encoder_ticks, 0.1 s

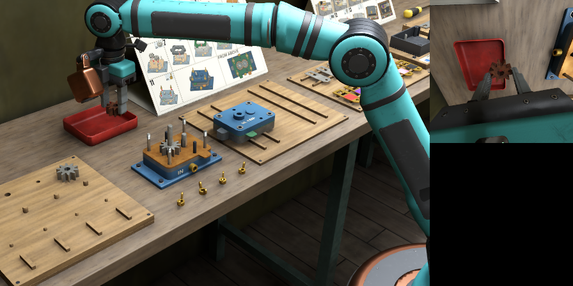R joints 26 27 65 0 88 -67, 840 -374 84, 0 1 -100, -65 76 0, 45. Camera 937 950 795, -22 -82 -53, -97 24 3
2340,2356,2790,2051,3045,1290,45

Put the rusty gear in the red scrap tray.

2354,2417,2715,2047,3056,1192,35
